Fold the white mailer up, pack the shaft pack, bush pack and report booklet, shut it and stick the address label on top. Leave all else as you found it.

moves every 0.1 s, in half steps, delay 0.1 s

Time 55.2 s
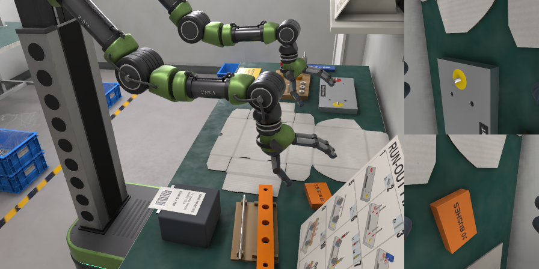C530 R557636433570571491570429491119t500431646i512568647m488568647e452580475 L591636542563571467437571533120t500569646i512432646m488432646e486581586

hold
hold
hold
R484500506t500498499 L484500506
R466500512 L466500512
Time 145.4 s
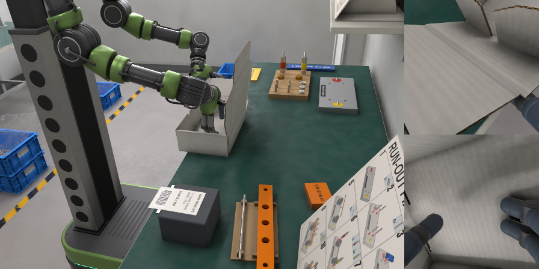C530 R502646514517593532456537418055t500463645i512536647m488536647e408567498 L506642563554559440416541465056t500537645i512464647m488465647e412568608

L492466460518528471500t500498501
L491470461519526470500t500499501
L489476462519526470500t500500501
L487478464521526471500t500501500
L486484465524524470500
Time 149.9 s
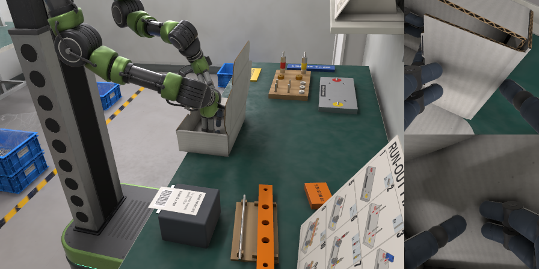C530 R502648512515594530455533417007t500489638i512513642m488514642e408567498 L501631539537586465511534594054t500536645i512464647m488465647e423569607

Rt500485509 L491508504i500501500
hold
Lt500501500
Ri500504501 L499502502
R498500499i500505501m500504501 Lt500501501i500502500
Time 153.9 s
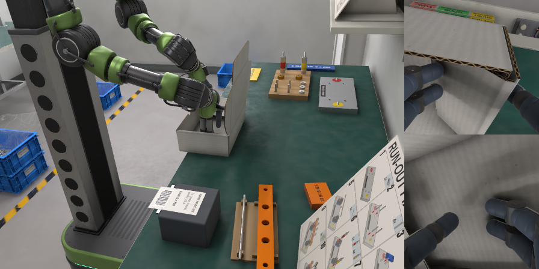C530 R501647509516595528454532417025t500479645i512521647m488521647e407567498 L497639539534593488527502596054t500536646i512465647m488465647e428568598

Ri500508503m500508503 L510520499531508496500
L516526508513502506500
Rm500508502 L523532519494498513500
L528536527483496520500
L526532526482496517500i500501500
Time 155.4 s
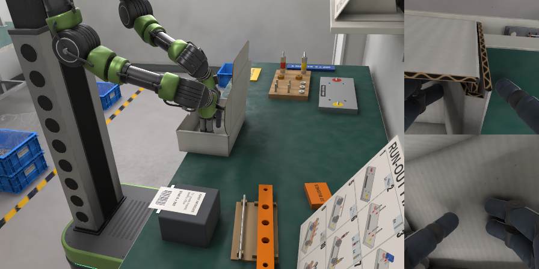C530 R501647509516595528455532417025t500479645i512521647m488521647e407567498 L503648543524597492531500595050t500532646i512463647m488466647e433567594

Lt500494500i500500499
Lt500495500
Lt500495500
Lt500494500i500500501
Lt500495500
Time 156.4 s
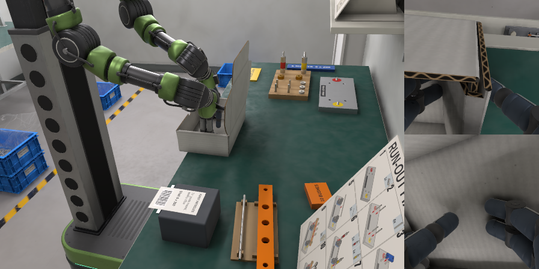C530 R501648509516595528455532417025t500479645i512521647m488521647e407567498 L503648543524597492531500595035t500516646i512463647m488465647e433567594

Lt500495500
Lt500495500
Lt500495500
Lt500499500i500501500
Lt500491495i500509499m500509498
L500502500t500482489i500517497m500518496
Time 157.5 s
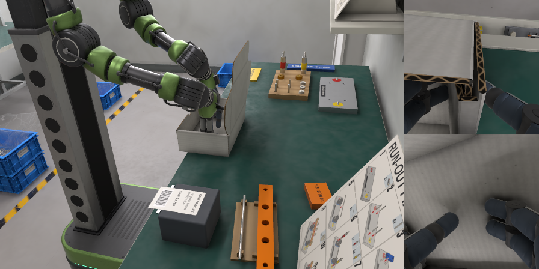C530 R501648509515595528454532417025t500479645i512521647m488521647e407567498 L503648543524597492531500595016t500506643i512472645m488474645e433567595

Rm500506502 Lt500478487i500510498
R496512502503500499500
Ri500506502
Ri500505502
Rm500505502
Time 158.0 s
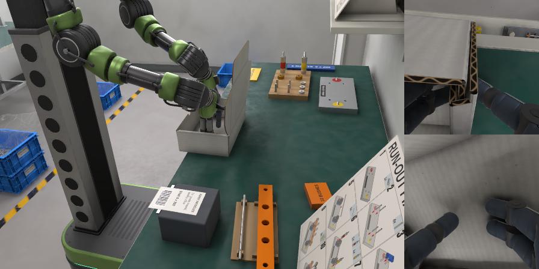C530 R501647509516595529454533417025t500479645i512521647m488521647e407567498 L503648544524597492530500595010t500504643i512476644m488477645e433567595

L498498496
L498498499
L500498500
Rm500505502 L499498502t500477487i500511497m500513496
L501498503
hold
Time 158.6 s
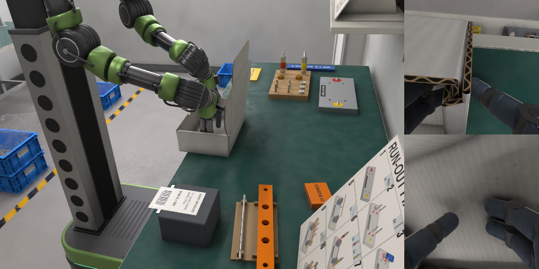C530 R501648509516595529454533417025t500479645i512521646m488521647e407567498 L504649544524597492531500595006t500501642i512477644m488478645e433567595

Ri500505503 Lt500480488i500510498m500514496
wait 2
Rm500505502
R497512505
R496506502t500493500i500514502m500513502
R496494500t500485500i500524501m500524501
R498480503i500527500m500526500
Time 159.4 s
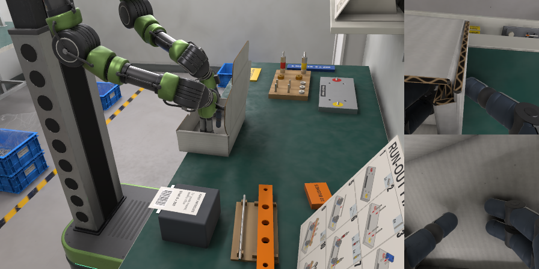C530 R501647509516594529454533417029t500476646i512522647m488522647e407567498 L504649545524597492531500595004t500500642i512479644m488479645e433567595

R502468511504500498500i500526499m500525499 L501496498t500481489
R512462522507500497500i500518498m500517498 L506498499t500483491i500509498m500513496
R527458529509500494500i500499499m500499499 L511498498t500486493i500506499m500510497
R541458533509500494500i500490500m500490500 L522498495m500511497
R551460532509502494500i500487500m500488500 L531498491i500507499
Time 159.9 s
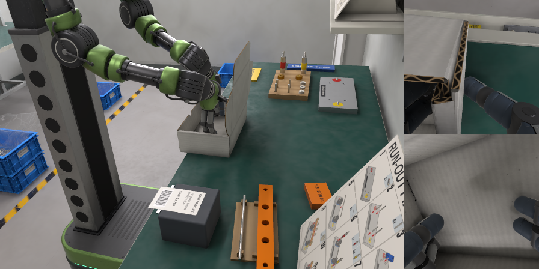C530 R504640512518593532455537419065t500464645i512547646m488546646e406567498 L505648544524597492531500595004t500499643i512478645m488478646e433567595

R557460529509502494500 L538498489t500485491i500510498m500514495
R558462527510500495500m500496500 L541500488500498500500t500482489i500512497m500517494
R558464527508500495500 L541498488t500480487i500514496m500519493
R556476531507500497500 L538500489
R547488534504500498500 L530500490t500479487i500515496m500520493
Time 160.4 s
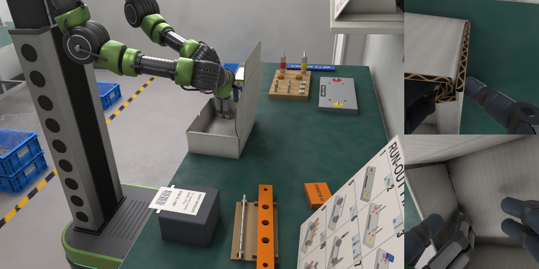C530 R517632519521590538456544422055t500464645i512536646m488536646e414565498 L514648541524597492530500595003t500498643i512478645m488478646e439565589

R539502536 L523498493
R526508530501500498500 L514498497
L508498498
R505502508
hold
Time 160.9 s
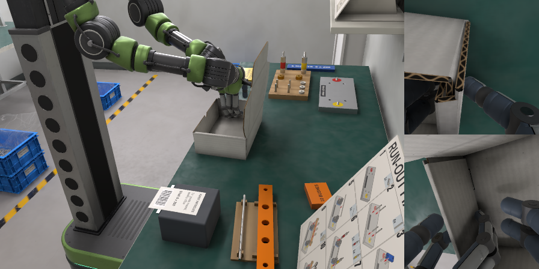C530 R524633525522589539456545422055t500464645i512536646m488536646e422563498 L518648540524597492530500595003t500498644i512478645m488478646e443564586

hold
Lt500481488i500514496m500519493
Lt500487493i500509498m500514496
hold
L498498503
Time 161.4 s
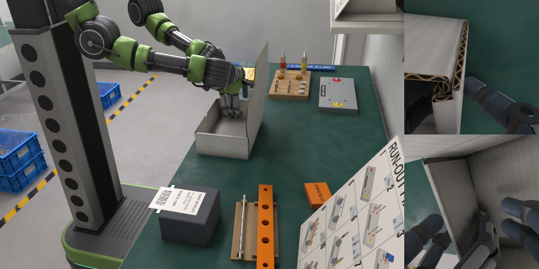C530 R524633525522589540456545422055t500464645i512536646m488536646e422562498 L518648540524597492530500595004t500499644i512478645m488478646e443563586

R497498501 Lt500486492m500514495
hold
hold
hold
R497510501500502500500
R497520501
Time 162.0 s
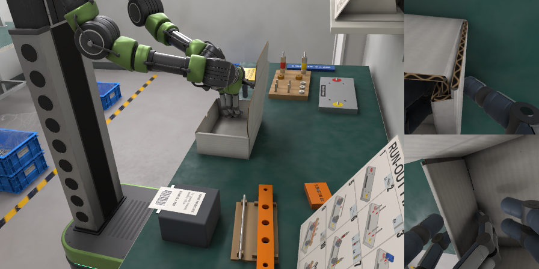C530 R524632525522589540456545422055t500464645i512536646m488536646e422563498 L518648540524597492530500595004t500499644i512477645m488478646e443564586

R497524501
R498522499
R497520498
R497526498
R497530498497502501500 Lt500484490i500512496m500516494
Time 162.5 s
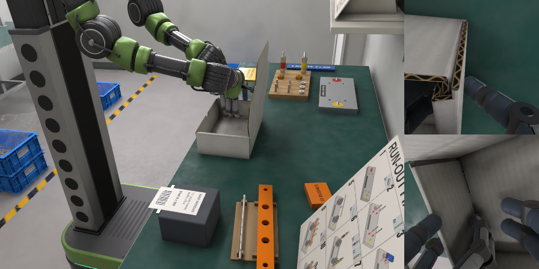C530 R523636524523589540456546423057t500462645i512536646m488536646e423562498 L518648540524597492530500595004t500499644i512477645m488478646e443563586

R497532498t500504501 Lt500481488i500514496m500518493
R498530499t500507501 Lt500479486i500516495m500520492
Rt500510501
Rt500513501 L498500499
Rt500515500
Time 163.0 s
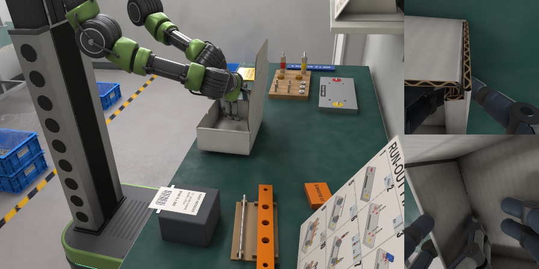C530 R523637524525587542458549424064t500455645i512536646m488536646e424562497 L518648540524597492530500595004t500499644i512478645m488478646e444563585

Rt500516500
Rt500518500
R499526502t500519500
Rt500520500
Rt500520500
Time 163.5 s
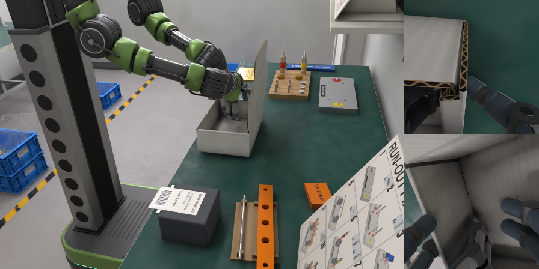C530 R523637524526587543458550424061t500458645i512536646m488536646e425562497 L518648540524597492530500595003t500499644i512478645m488478646e444563585

Rt500520499
Rt500520499 Lt500489494i500508498m500510497
Rt500520499 L497496501t500501500i500501500m500501500
Rt500521498 Lt500502500i500498500m500499500
L500496500t500503500i500497500m500498500
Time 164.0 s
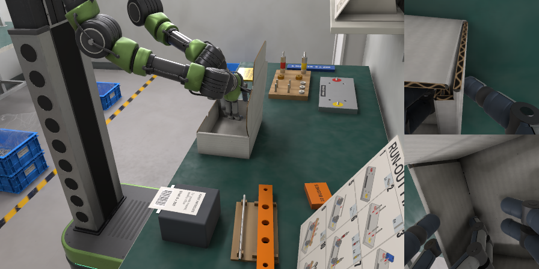C530 R523637524526586543458550424058t500460646i512536646m488536646e424562497 L518648540525597492530500595005t500499644i512477646m488477646e444563585

Rt500521498 L500496500t500503500i500496500m500496500
L502496501t500512500i500492500m500492500
Rt500521498 L502486501t500526500i500484501m500484500
Rt500522497 L502464501t500524501i500483501m500484500
R497522501 L502446501t500522500i500489500m500490500
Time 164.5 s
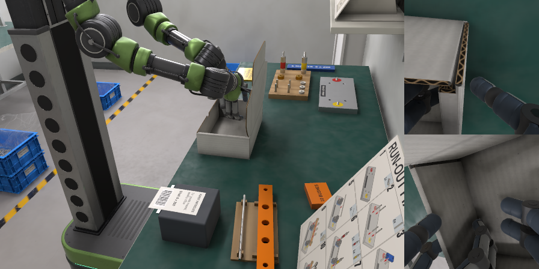C530 R524637524526586543458550425057t500462646i512536646m488536646e425562497 L518647540525597492530500595025t500512645i512469646m488470646e443564586

R496506502 L503436499t500512500i500497500m500498500
R496488500 L503434499t500507500i500503500m500503500
R493470493t500520497 L502434501i500506500m500506500
R488454481 L497446501i500507500m500506500
R488438471t500490501 L496466500i500506500
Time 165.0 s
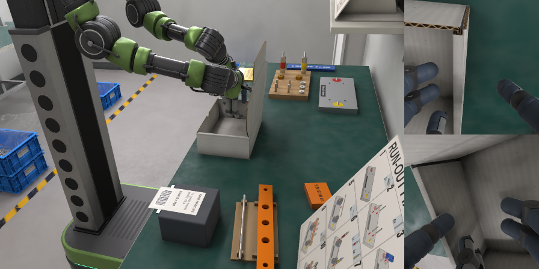C530 R523635524523588541456547424040t500479644i512536646m488536646e422563498 L519634540524597492530500595054t500533645i512461646m488462646e440565589

R485448472t500483502
R490468482t500483502 L497496501
Rt500490501
hold
hold
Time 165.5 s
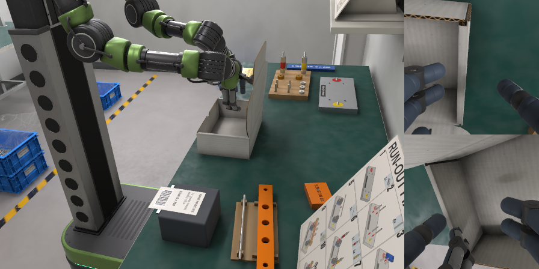C530 R521626519523589539456545423053t500466645i512536646m488536646e418564497 L518629540524597492530500595050t500534645i512467647m488466647e440565589

hold
L503462533502502508500t500508500i500493500m500493500
R491494506 L510430566503506514500
R468474532496500491500 L532424603505504515500
R439450563493500481500 L549444625507500511500
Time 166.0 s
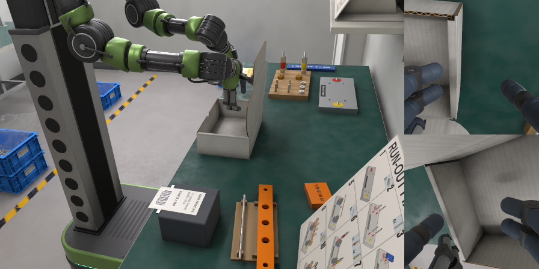C530 R521625519523589539455545423055t500464646i512536646m488536646e417564497 L519624545520598493531500595059t500539645i512463647m488463647e439566592

R415432586491500473500 L558460641505496510500
R403424593492502471500 L559468646502494508500
R401422589492500471500 L558470648501494506500
R407428581494498475500 L556472647502498504500
R437450555 L552472642
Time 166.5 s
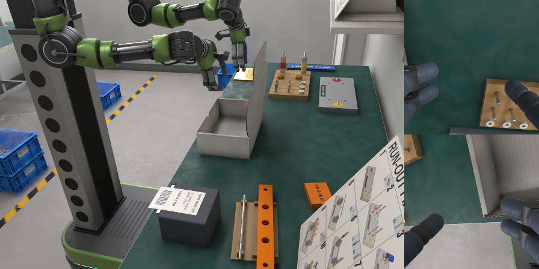C530 R505612535539586533463547420055t500464646i512536646m488536646e391568502 L531614574512599495530501595064t500541645i512460646m488460647e441566598

R468474527501498491500 L545476630503500499500
L529484589
R497500501501500498500 L514492545
hold
hold
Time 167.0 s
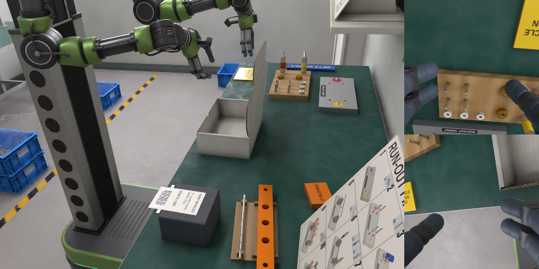C530 R498605542545583533468549419055t500464646i512536646m488536646e381568501 L540610599511599496530501596064t500541645i512460646m488460647e444566603

hold
hold
hold
L498500499
hold
hold
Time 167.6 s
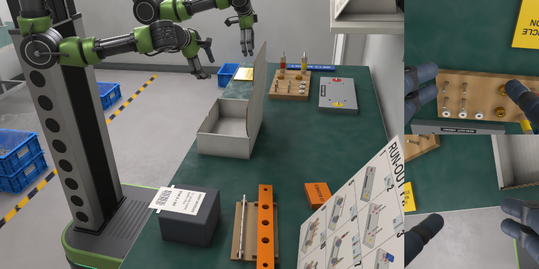C530 R497606542545583533468549419055t500464646i512536646m488536646e381568501 L540610599512599496529500596064t500541645i512460646m488460647e444566603

L498498499
B505504500
L498498499 B512511500
B521519500
B529526500
B536532500
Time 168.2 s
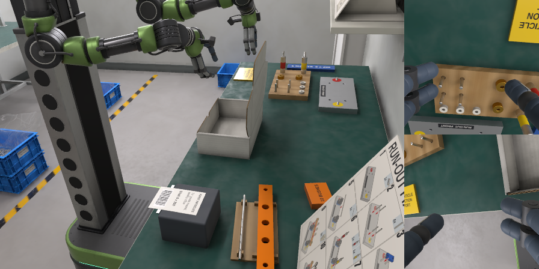C530 R502605544545583533468550419055t500464646i512536646m488536646e387568504 L545609600512599497529500596064t500541645i512460646m488460647e450566605

B541536500
B545540500
B547542500
B548542500
B547542500
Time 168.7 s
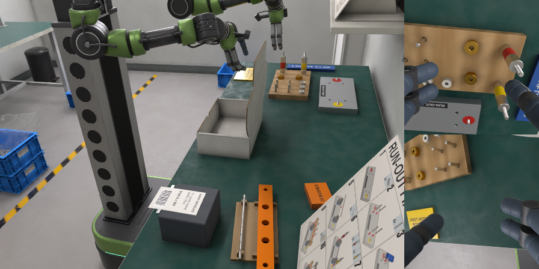C530 R532606558545583533468549419055t500464646i512536646m488536646e415568517 L574610614512599496529500596064t500541645i512460646m488460647e479566618

B545540500
B541537500
B536532500
B530526500
B522519500
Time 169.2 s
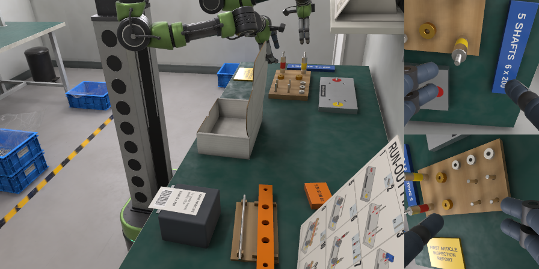C530 R561606571545583533467549419055t500464646i512536646m488536646e443568530 L603610627511599496529500596064t500541645i512460646m488460647e507566631

B514512500
hold
hold
hold
hold
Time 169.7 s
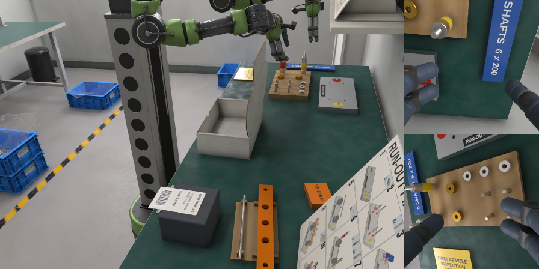C530 R568606574545583533467549419055t500464646i512536646m488536646e451568533 L611610631512599496529500596064t500541645i512460646m488460647e515566635

hold
hold
hold
hold
hold
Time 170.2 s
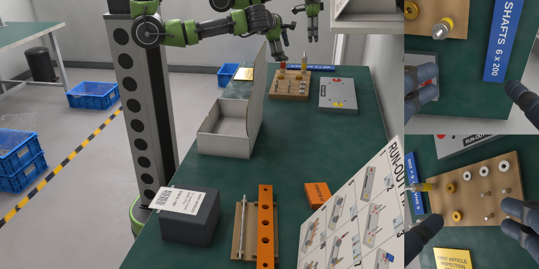C530 R569606574545583533467549419055t500464646i512536646m488536646e452568533 L611610630512599496529500596064t500541645i512460646m488460647e515566634

hold
hold
hold
hold
L510534532502500501500
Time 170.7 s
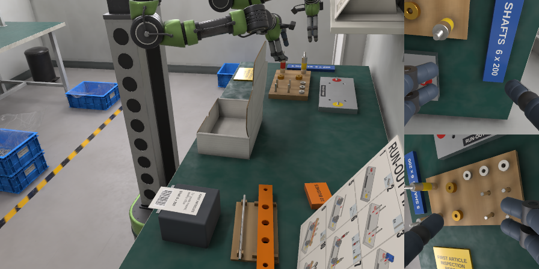C530 R568606574545583533468549419055t500464646i512536646m488536646e452568533 L611610630512599496529500596064t500541645i512460646m488460647e515566634

L520570562502500504500
L525600580502500501500
L524604574499500497500
L514576549
L504538524
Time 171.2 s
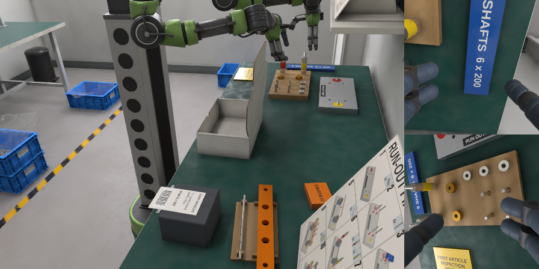C530 R568606574545583533468549419055t500464646i512536646m488536646e452568533 L615625642511599497529500596064t500541645i512460646m488460647e518565637

L498508506499500497500
hold
L498498499
hold
hold
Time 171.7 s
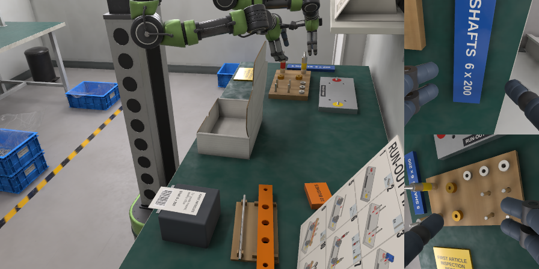C530 R568606574545583533468549419055t500464646i512536646m488536646e452568533 L616630645512599496529500596064t500541645i512460646m488460647e518565637

L494524501
L491548504
L488564504
L490564505500498500500
L493558503
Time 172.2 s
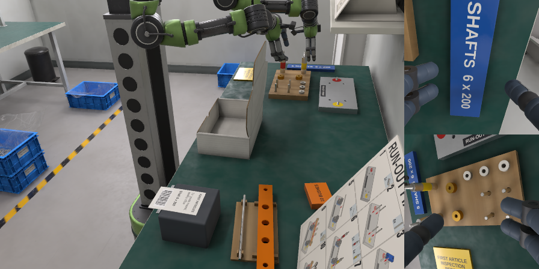C530 R568606574545583533468549419055t500464646i512536646m488536646e452568533 L615638646512599496529500596064t500541645i512460646m488460647e519565637

L496550502
L497542501
L496536500
L496524500
hold
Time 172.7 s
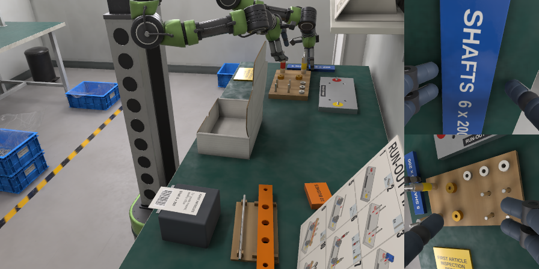C530 R568606574545583533467549419055t500464646i512536646m488536646e452568533 L614649646512599496529500596064t500541645i512460646m488460647e521564637

hold
hold
hold
Lt500495500i500505500m500505500
hold
Lt500495500m500505500
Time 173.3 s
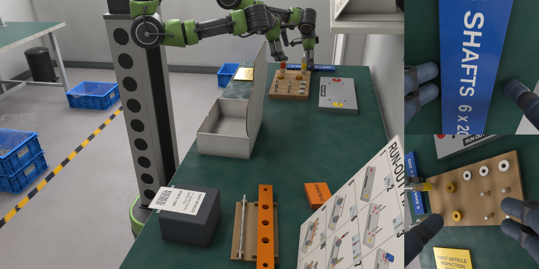C530 R568606574545583533468549419055t500464646i512536646m488536646e452568533 L614649646512599496529500596061t500540645i512460646m488461647e522564637

Lt500495500i500505500m500505500
Lt500495500i500505500m500505500
Lt500495500m500501500
Lt500495500i500505500m500499500
Lt500495500i500505500m500499500
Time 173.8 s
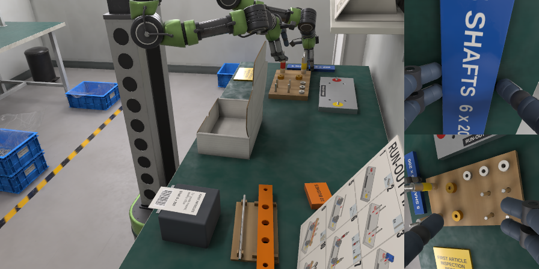C530 R568606574545583533468549419055t500464646i512536646m488536646e452568533 L614649646512599496529500596051t500532645i512464646m488465647e522564637

Lt500495500
Lt500495500i500500501
Lt500497499i500503500m500503500
Lt500493498i500507499m500507499
Lt500489496i500512498m500511498
Lt500488496m500511498
Li500512498m500511498
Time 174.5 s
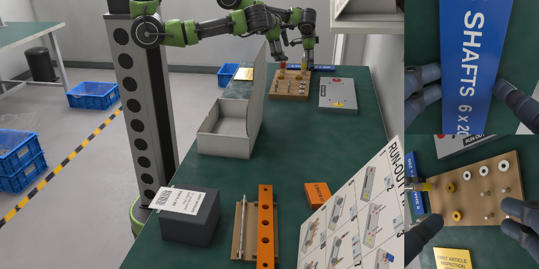C530 R568606574545583533468549419055t500464646i512536646m488536646e452568533 L614649646511599496529501596045t500527645i512465646m488465646e522564637

hold
Lt500489497
Li500512498
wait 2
R507494462477490495500t500491500i500508500m500508500 L500478500
R520488423456480491500t500483500i500516500m500516500 L500452500
R529480386438470489500t500481500i500519500m500519500 L504418498
R531476368430466491500 L502398497501502498500
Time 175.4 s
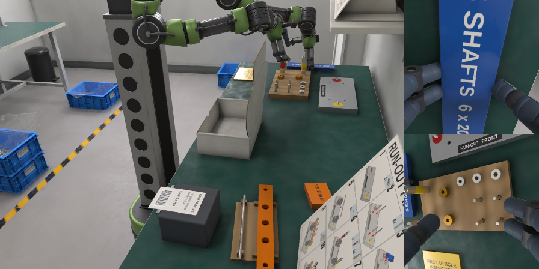C530 R570605569546585526473541413067t500457646i512542647m488542647e454568534 L614646646512599496529500596044t500527645i512466646m488465646e521564637

R526472365430468494500 L490392489504510493500
R522470375436472497500 L475400480506524490500
R513478416457482501500 L448414470510540485500
R505486458 L427422461507554481500
L403434451502566482500
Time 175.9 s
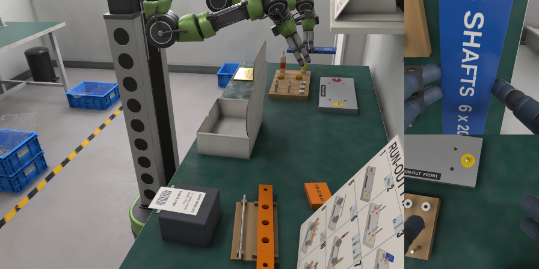C530 R576600541547588495496496400094t500444646i512555646m488555647e465568534 L612625643517599498540495591044t500527645i512466646m488465646e509567638

L389444444497574486500
R497498501498500499500 L378458435499576494500
L374470430507574504500
L373482424516570512500
L371492423522570518500
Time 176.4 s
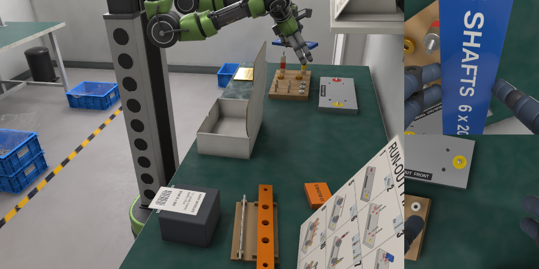C530 R576599540547588492497493400094t500444646i512555646m488555647e466568534 L587614630520597489581489558044t500527645i512466646m488465646e477567643

L369498427518570521500
L366502432512572519500
L364502438501572517500
L365504443491570514500
L376504450489564510500
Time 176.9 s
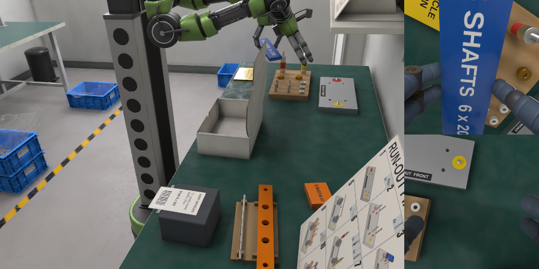C530 R577599540547588492497493400094t500444646i512555646m488555647e466568534 L558614614504600495600497506044t500527645i512466646m488465646e462562656

R497500501 L392504458490556505500
L429502474491538504500
L464502486
hold
hold
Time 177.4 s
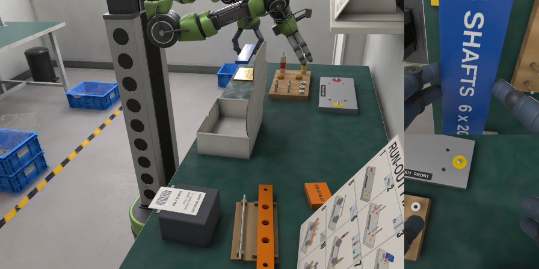C530 R576599540547588492497493400094t500444646i512555646m488555647e466568534 L538614606497599489595500470044t500527645i512466646m488465646e453554668

hold
hold
B500495500
B500487500
B500477500
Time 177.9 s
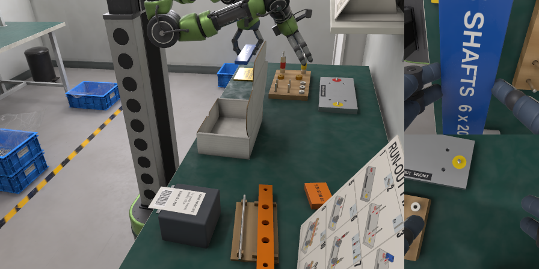C530 R576599540547588492497493400094t500444646i512555646m488555647e465568533 L538615606496599488595500470044t500527645i512466646m488465646e453554668

B500468499
B500459499
B501452499
B501446500
B500442500
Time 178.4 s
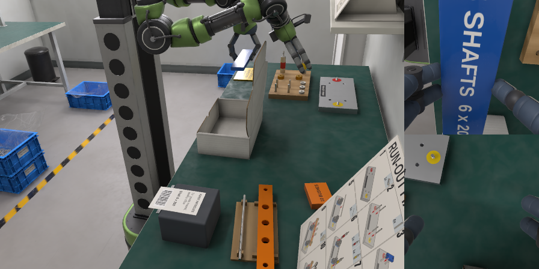C530 R570599521547588492496493400094t500444646i512555646m488555647e460568515 L532615587496599488595500470044t500527645i512466646m488465646e448555650

B500438499
B500436499
B501434499
B501434499
B500436499
